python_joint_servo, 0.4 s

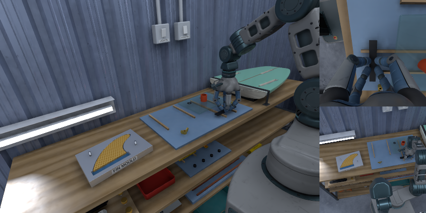R joints 89 -72 19 112 0 49 37, 408 -268 42, 0 0 -100, 59 -80 0, 20, tips 0 -19 158, 20 0 158, 0 19 159, -20 0 158. Torso joints 534. Base. Camera 27 457 445, 70 -56 -43, -66 -75 -10
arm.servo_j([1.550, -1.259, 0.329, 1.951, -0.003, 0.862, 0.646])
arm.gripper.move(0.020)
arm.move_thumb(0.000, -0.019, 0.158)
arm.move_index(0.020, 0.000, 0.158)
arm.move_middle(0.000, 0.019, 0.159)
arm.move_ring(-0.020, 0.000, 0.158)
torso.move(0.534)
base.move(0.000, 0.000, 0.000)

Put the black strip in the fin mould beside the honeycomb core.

arm.servo_j([1.521, -1.297, 0.170, 1.964, 0.018, 0.963, 0.696])
arm.gripper.move(0.005)
arm.move_thumb(0.000, -0.004, 0.151)
arm.move_index(-0.001, 0.000, 0.147)
arm.move_middle(0.000, -0.002, 0.147)
arm.move_ring(0.000, 0.000, 0.147)
